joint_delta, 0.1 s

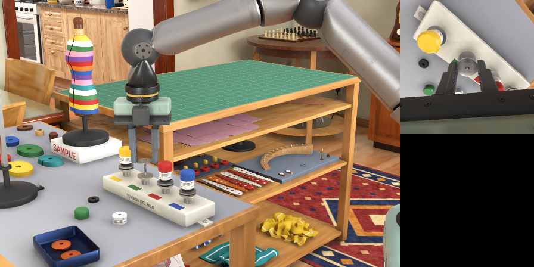R joints 24 45 52 80 -36 72 -75, 628 70 91, 0 0 -100, -97 -26 0, 31. Torso joints 392. Base. Camera 207 1084 465, 27 -92 -29, -96 -28 0

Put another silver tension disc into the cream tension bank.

R500502498504498494502469 B500500500
